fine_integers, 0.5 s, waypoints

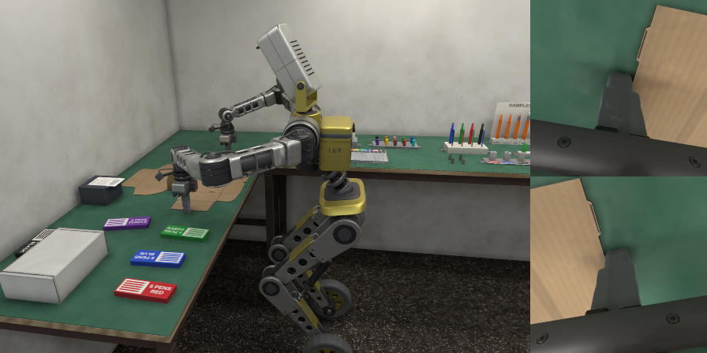R 441 -352 772, 0 0 -100, -2 -100 0, 0. L 452 214 772, 0 0 -100, -2 -100 0, 0. Base. Camera -62 1448 1432, 16 -91 -38, -99 -17 -3
44097,-35185,77198,-31402,276,25,0,45226,21363,77195,-31408,360,13,0,0,0,0

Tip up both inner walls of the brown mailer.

44057,-34278,78010,-31190,341,6,0,45201,20495,78012,-31697,262,-40,129,3,0,-3
